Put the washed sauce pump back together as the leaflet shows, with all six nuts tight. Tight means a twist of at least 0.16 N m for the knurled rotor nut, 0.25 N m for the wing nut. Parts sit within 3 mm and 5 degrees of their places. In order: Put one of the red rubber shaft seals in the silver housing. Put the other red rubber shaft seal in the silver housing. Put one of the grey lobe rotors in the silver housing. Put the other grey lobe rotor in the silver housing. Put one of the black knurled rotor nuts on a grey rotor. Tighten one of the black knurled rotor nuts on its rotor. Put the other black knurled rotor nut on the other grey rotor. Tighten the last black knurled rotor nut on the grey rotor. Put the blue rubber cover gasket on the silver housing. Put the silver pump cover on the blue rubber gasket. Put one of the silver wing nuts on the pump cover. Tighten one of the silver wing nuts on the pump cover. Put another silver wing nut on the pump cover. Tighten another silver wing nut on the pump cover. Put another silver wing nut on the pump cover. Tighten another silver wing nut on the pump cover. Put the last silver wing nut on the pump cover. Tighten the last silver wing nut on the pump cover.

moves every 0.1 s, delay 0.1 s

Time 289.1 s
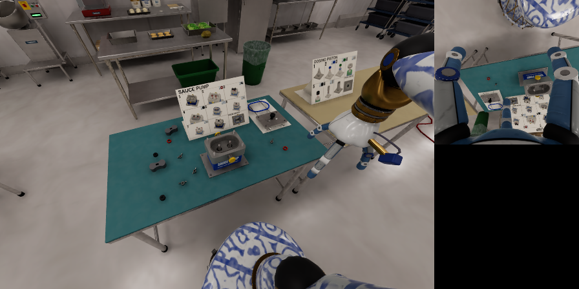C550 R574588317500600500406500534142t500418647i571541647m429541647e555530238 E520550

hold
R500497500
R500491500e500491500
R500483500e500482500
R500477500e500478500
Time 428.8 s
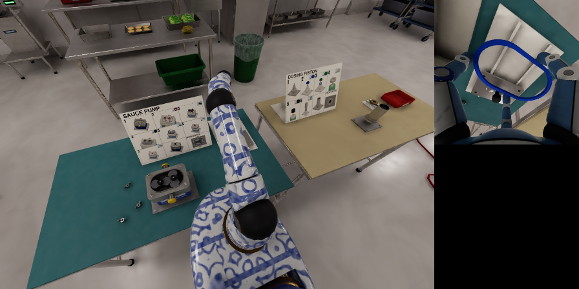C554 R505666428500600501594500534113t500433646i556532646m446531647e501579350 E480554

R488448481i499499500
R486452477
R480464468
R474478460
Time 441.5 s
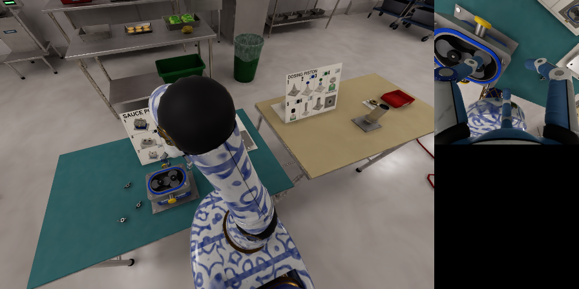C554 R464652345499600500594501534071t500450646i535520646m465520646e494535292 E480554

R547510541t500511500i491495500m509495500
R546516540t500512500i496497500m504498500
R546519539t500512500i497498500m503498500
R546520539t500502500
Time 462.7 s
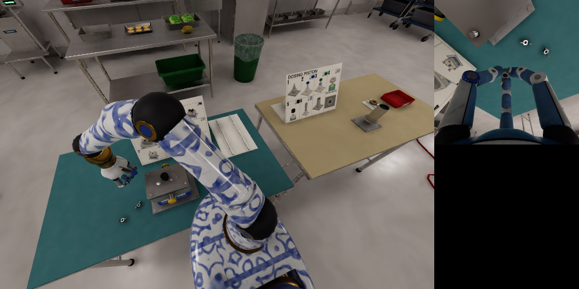C554 R407655320499600501438500422012t500484647i510507646m488506647e476550307 E480554

R521478492499470498500
R511488496499483499500
Ri492495496
hold
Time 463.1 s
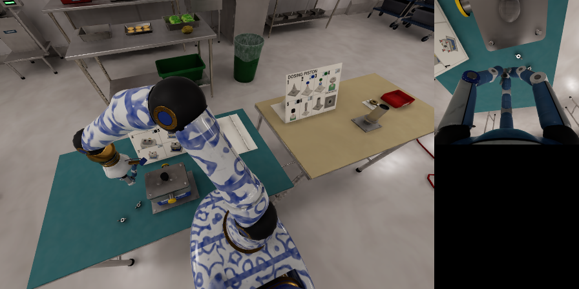C554 R412649318499600500462500407012t500484647i510506646m488506647e482546307 E480554

R500500500500500499500
hold
B499499500
B493495500
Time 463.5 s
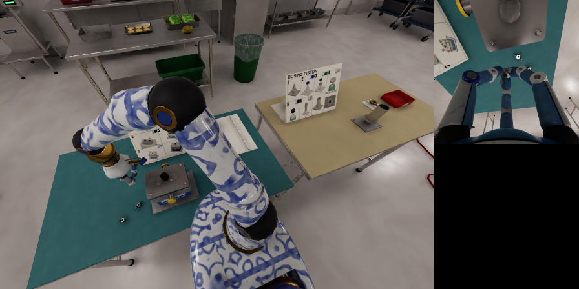C554 R412649318500600500463500407012t500484647i510506646m488506647e482546307 E480554

B482488500
R502498498 B472481500
B468478500
B469479501
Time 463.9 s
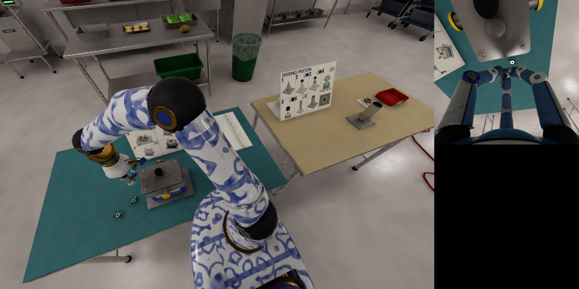C554 R412649318500600500462500407012t500484647i510506646m488506647e482546307 E480554

Rt499510495i493496496 B475484501
B486491500
hold
hold
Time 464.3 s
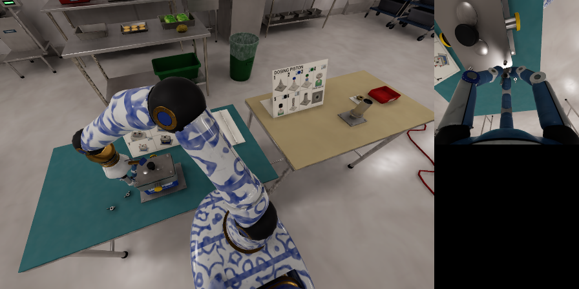C554 R412649318500600500462500407012t500484646i510506646m488507647e482546307 E480554

hold
hold
hold
R500501500
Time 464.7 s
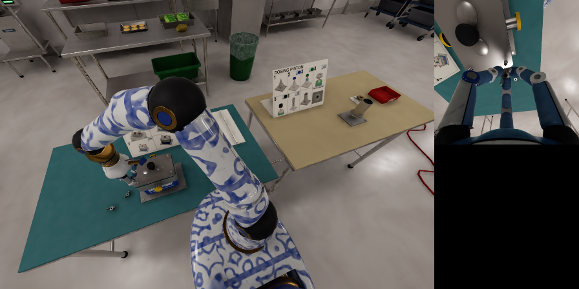C554 R412649318500600500462500407012t500484646i510506646m488507647e482546307 E480554

R501509500
R502516500
R501514500
R500508500
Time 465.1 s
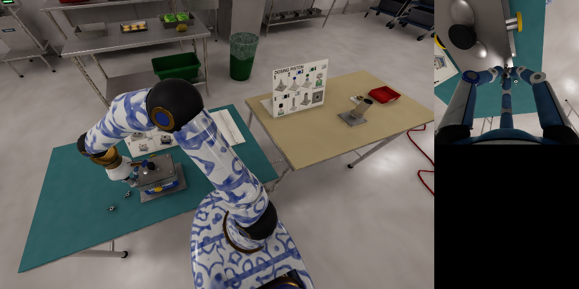C554 R413654318500600500462500407012t500484646i510506646m488507647e481547308 E480554

R500504500
R500504500
R501504500
R501504500
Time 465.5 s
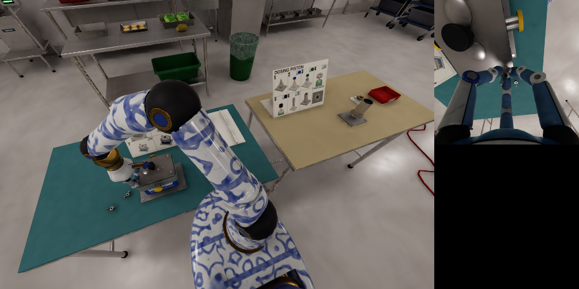C554 R413656318500600500462500407012t500484646i510506646m488507647e480548308 E480554

hold
R500501500
Rt499509496i494497497
hold
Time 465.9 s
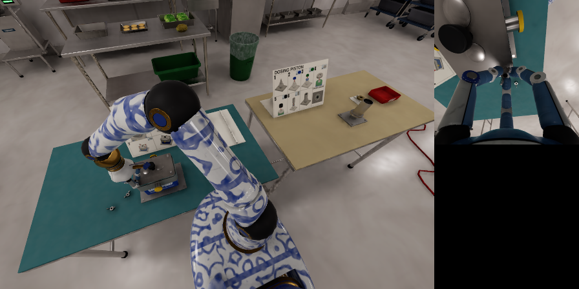C554 R413657318500600500462500407012t500484646i510506646m488507647e479548309 E480554

hold
R500502500
R500504500
R500505500
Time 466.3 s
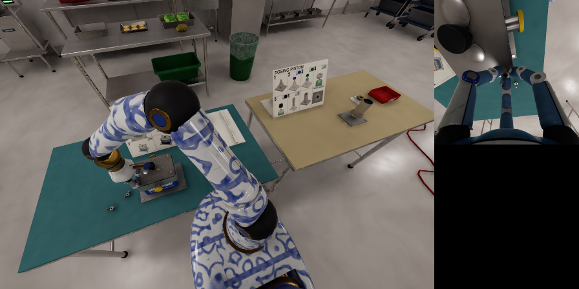C554 R413658318500600500462500407012t500484647i510507646m488507647e479549309 E480554

R500505500
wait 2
Rt499507497i495497498m508493496
Rt500502499i498499499m503498499
Rt500499500i501500500m499500500
Rt500499500i501501500m499501500
Rt500498500i502501500m498501500
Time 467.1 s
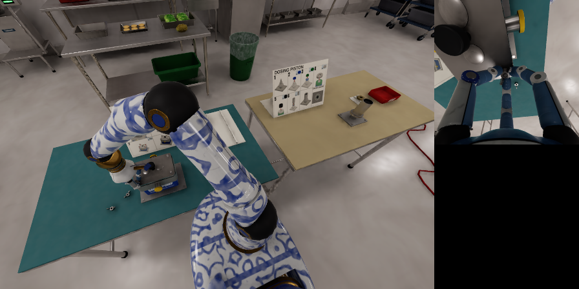C554 R413659318500600500462500407014t500483647i512507646m488507647e479549309 E480554

R500501500t500498500i502502500m498501500
Rt500495500i506504500m494503500
Rt500490500i511506500m490506500
Rt500490500i512506500m489506500
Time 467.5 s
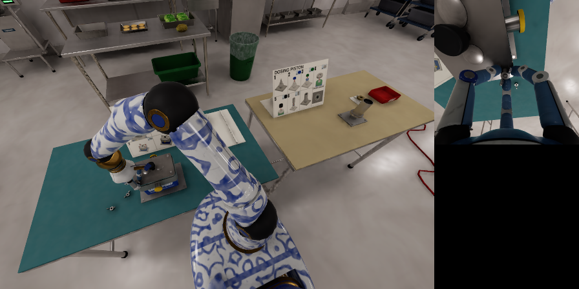C554 R413659318500600500462500407023t500478647i516509646m484509646e479549309 E480554

hold
hold
Rm498501500
R500499499
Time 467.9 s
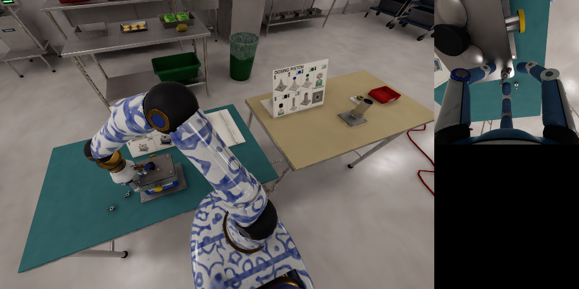C554 R413659318500600500462500407043t500470647i526515646m475514647e478549309 E480554

R501497495
R502494490
R506495485
R508499482
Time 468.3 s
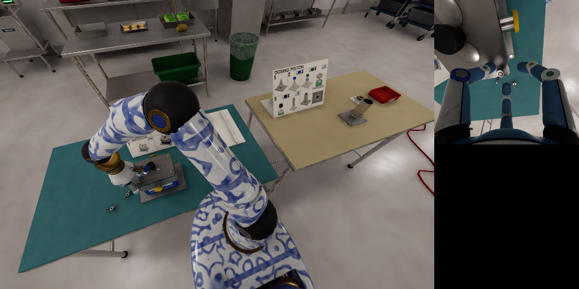C554 R414658314500600500462500407044t500470647i526515646m474515647e480547307 E480554

R501500482
R491500482
R484500487t500503499
R480500494t500505498
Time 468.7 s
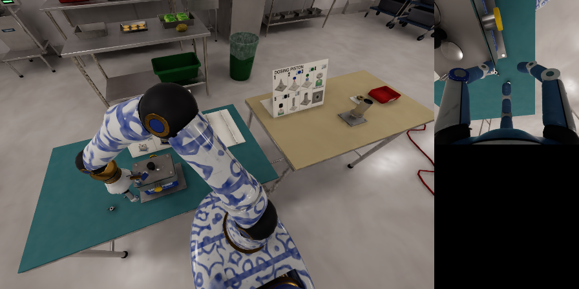C554 R412658307501600501462501407047t500466648i526515646m474515647e477548304 E480554

R479500504500500501500t500506498
R482501514
R491501520t500502500
R501500522t500499501
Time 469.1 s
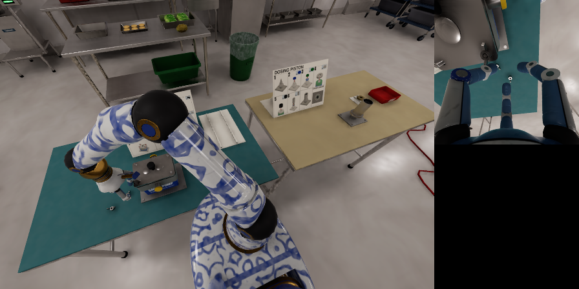C554 R405658311500600501462501407041t500474645i526515646m474515647e474552307 E480554

R511500518t500497501
R518501512t500495502
R521501504t500494502
R520500495t500494502
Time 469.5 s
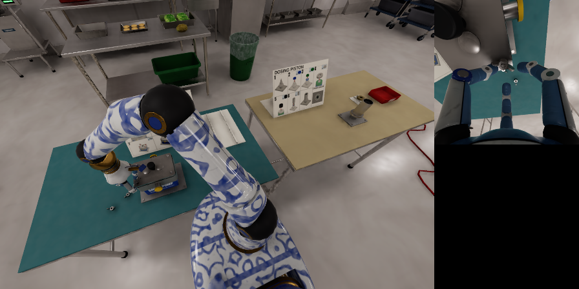C554 R411658316499600501462500407042t500473646i526515646m474515647e478549308 E480554

R515500486t500495501
R508500480t500497500
R498500479
R489500482t500502499
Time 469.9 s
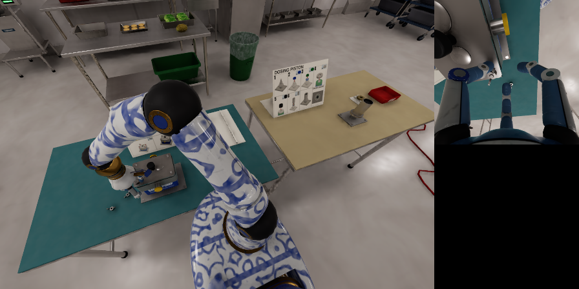C554 R414658309499600501462501407048t500465648i526515646m474515647e480547305 E480554

R483500489t500504499
R479500497t500506499
R479500507t500507499
R482500516
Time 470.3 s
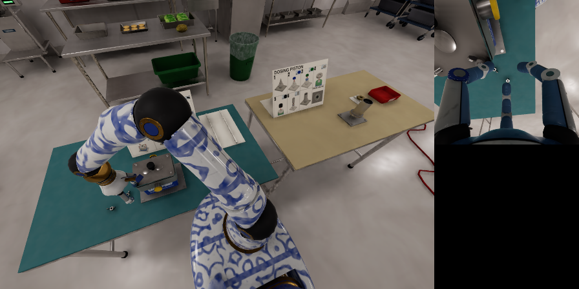C554 R407658308500600501462501408044t500470647i526515646m474515647e474550305 E480554

R493500521t500502500
R503500522
R512500517t500497501
R519501511t500496501
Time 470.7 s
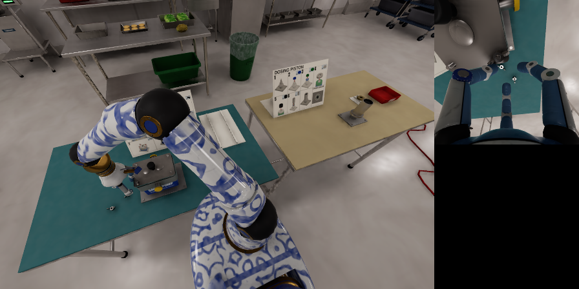C554 R407658315500600500462500407041t500475646i526515646m474515647e476551309 E480554

R521501501t500495501
R520500492t500495501
R513499484t500495501
R505499480
